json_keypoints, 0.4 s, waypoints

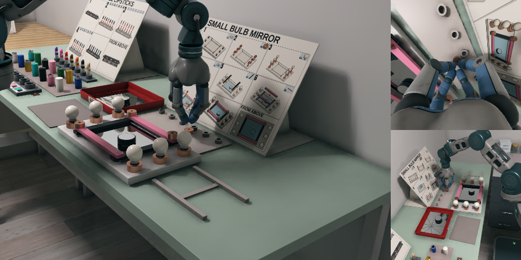R 650 -130 58, 0 0 -100, 28 -96 0, 7, tips 0 -13 158, 20 0 157, 0 13 158, -11 0 158. Camera -68 -1047 501, 58 72 -38, 79 -62 4
{"arm": {"points": [650.0, -130.0, 178.3, 646.6, -117.2, 58.2, 654.0, -142.8, 58.3], "thumb": [0.0, -12.8, 157.9], "index": [19.7, 0.0, 157.3], "middle": [0.0, 12.7, 158.3], "ring": [-10.6, 0.0, 157.8]}}

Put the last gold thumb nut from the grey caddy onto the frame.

{"arm": {"points": [649.6, -129.2, 176.7, 638.3, -105.6, 56.7, 661.6, -152.6, 56.8], "thumb": [0.0, -27.6, 157.0], "index": [27.4, 0.0, 157.7], "middle": [0.0, 27.9, 157.4], "ring": [-27.3, 0.0, 157.0]}}
